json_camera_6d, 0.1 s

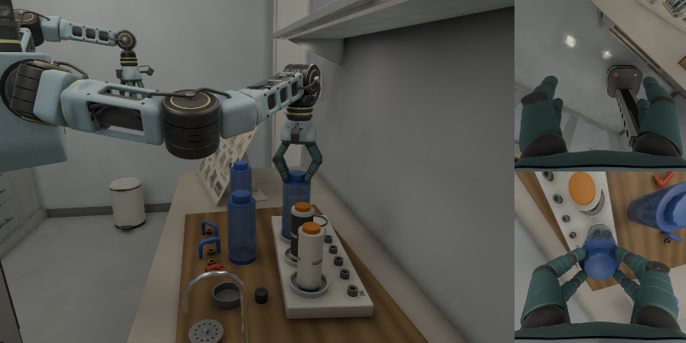R 97 5 799, 0 95 32, -98 -7 20, 38, tips 19 -27 130, 19 27 131, -19 27 131, -19 -27 131. L -466 -258 1243, 0 95 31, 67 23 -70, 112, tips 19 66 131, 19 -66 131, -19 -66 131, -19 66 131. Base. Camera 470, 0 -95 -32
{"right": {"position": [0.097, 0.005, 0.799], "rotation": [-0.206, 0.308, -0.929, -0.978, -0.066, 0.196], "gripper": 0.038, "thumb": [0.019, -0.027, 0.130], "index": [0.019, 0.027, 0.131], "middle": [-0.019, 0.027, 0.131], "ring": [-0.019, -0.027, 0.131]}, "left": {"position": [-0.466, -0.258, 1.243], "rotation": [0.742, -0.213, 0.636, 0.671, 0.231, -0.705], "gripper": 0.112, "thumb": [0.019, 0.066, 0.131], "index": [0.019, -0.066, 0.131], "middle": [-0.019, -0.066, 0.131], "ring": [-0.019, 0.066, 0.131]}, "base": [0.000, 0.000, 0.000]}

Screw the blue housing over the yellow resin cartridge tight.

{"right": {"position": [0.097, 0.005, 0.798], "rotation": [0.463, 0.282, -0.840, -0.886, 0.150, -0.438], "gripper": 0.038, "thumb": [0.019, -0.027, 0.131], "index": [0.019, 0.027, 0.131], "middle": [-0.019, 0.027, 0.131], "ring": [-0.019, -0.026, 0.131]}, "left": {"position": [-0.467, -0.258, 1.243], "rotation": [0.742, -0.213, 0.636, 0.671, 0.230, -0.705], "gripper": 0.112, "thumb": [0.019, 0.066, 0.131], "index": [0.019, -0.066, 0.131], "middle": [-0.019, -0.066, 0.131], "ring": [-0.019, 0.066, 0.131]}, "base": [0.000, 0.000, 0.000]}
